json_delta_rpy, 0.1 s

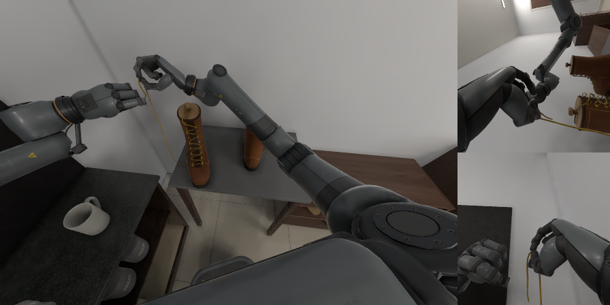R 637 115 429, -7 98 -17, 51 18 84, 0, tips 17 39 108, 24 51 109, 6 45 65, -13 42 58. L 583 123 385, 67 -64 -37, 42 74 -52, 3, tips 18 -32 108, 25 -60 109, 6 -44 75, -13 -40 67. Base. Camera 125 -21 629, 62 -17 -76, -27 -96 0

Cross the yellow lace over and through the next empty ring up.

{"right": {"position": {"x": 1.6, "y": -5.1, "z": -8.4}}, "left": {"position": {"x": 4.3, "y": -4.6, "z": -4.2}, "grip": 0.03}}
